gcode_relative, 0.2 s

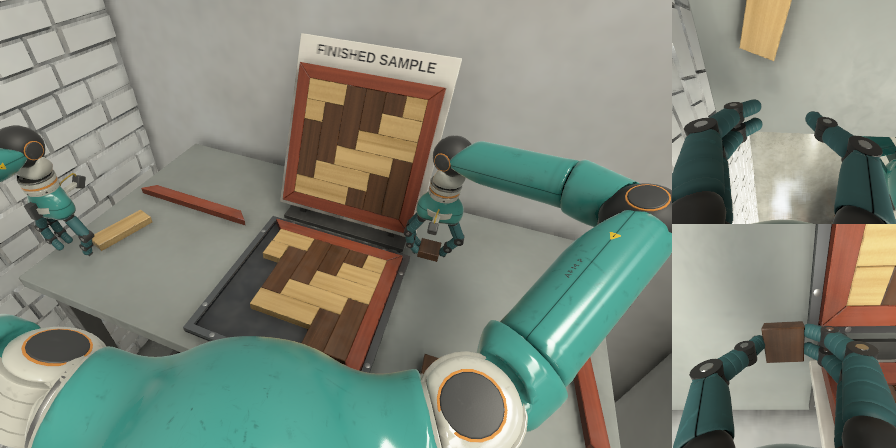R 509 -275 72, 1 -1 -100, 27 96 -1, 39, tips 0 -29 145, 12 28 146, -12 28 146. L 444 482 74, -2 0 -100, -30 -95 1, 49, tips 0 33 145, 12 -33 147, -12 -32 147. Base. Camera -117 -88 680, 75 3 -66, 6 -100 3

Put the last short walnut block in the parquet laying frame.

T1 G91 G1 X-38.2 Y47.7 Z0.1 A0.1 B-0.1 C-0.4 S24.0
T1 M100 (thumb) 0.0 -1.1 0.1
T1 M100 (index) 0.0 1.0 0.0
T1 M100 (middle) 0.0 1.0 0.0
T2 G91 G1 X0.0 Y0.0 Z0.0 A0.0 B0.0 C0.0 S49.0
